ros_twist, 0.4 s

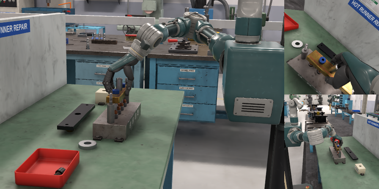R 462 -115 123, -2 7 -100, 98 18 0, 38, tips 16 20 124, 22 74 125, 3 72 125, -12 69 122, -28 70 109. Base. Camera 172 1201 450, 15 -96 -24, -99 -16 2

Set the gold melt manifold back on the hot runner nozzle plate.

twist: {linear: {x: -0.002, y: 0.000, z: -0.012}, angular: {x: 0.00, y: 0.00, z: 0.00}}
gripper: {position: 0.023}
thumb: {thumb_x: 0.000, thumb_y: 0.000, thumb_z: 0.000}
index: {index_x: 0.000, index_y: 0.000, index_z: 0.000}
middle: {middle_x: 0.000, middle_y: 0.000, middle_z: 0.000}
ring: {ring_x: 0.000, ring_y: 0.000, ring_z: 0.000}
little: {little_x: 0.000, little_y: 0.000, little_z: 0.000}
cmd_vel: {linear: {x: 0.000, y: 0.000}, angular: {z: 0.000}}
